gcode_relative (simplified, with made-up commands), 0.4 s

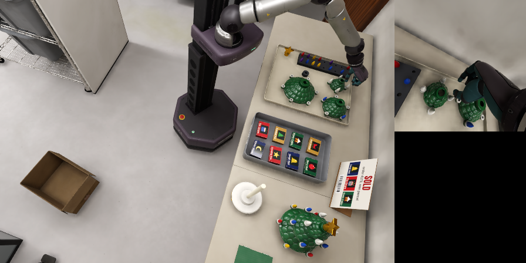R 553 476 944, 0 0 -100, 91 41 0, 12, tips 15 27 124, 15 66 126, 6 43 73, -10 40 66, -22 39 59. Base. Camera 666 -672 1953, -31 28 -91, 58 81 5

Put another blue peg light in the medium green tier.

G91 G1 X-56.6 Y64.9 Z-26.7 A0.2 B-0.2 C-5.9 S12.6
